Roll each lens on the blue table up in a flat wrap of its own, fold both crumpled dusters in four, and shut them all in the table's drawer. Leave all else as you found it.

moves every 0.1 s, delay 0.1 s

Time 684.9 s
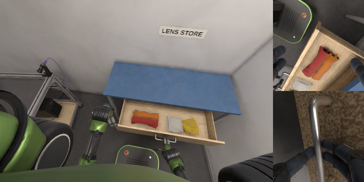C559 R556746284512570571512428569007t500487646i512512647m488512648e567642190 L459695316514599498474506596107t500563646i512439647m488438647e439646216

Rt500507497i500495498m500494497
Rt500514494i500492496m500490496
Rt500519491i500488494m500487494
Rt500517492m500487494
Rm500487494
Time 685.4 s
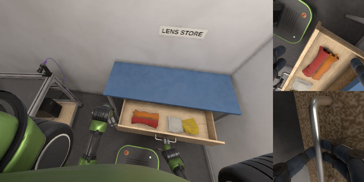C559 R556747284512570571512428569003t500490645i512510647m488510647e567642190 L459695316514599498474506596107t500563646i512439647m488438647e439646216

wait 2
R500498499
R500498500501500500500
R500498502
R501498504502500499500
R501498506
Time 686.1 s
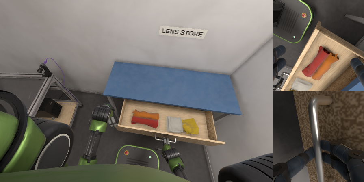C559 R556747284512569571512428568000t500490645i512508646m488508646e566643190 L459695316514599498474506596107t500563646i512439647m488438647e439646216

R501497508503500499500
R501497511503500500500i500494497m500493497
R501497513504500500500t500515493i500497499m500496499
R502497516504500500500i500499500m500499500
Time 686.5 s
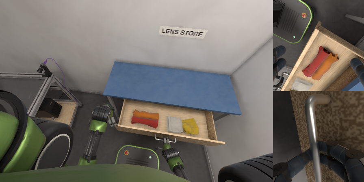C559 R557747287513568572512426567000t500491645i512502643m488502643e566643192 L459695316514599498474506596107t500563646i512439647m488438647e439646216

R502496517505500499500t500515492i500497498 L500500500
R502496518505500499500t500514493i500496498m500496498
R502496519505500499500
R502496519505500499500
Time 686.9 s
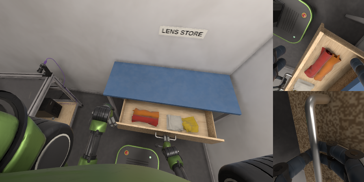C559 R557747291513564575511423563000t500492644i512502643m488502644e564644193 L459695316514599498474506596107t500563646i512439647m488438647e439646216

R502496520505500499500m500496498
R502496519505500499500
R502496519505500500500
R502497518504500500500
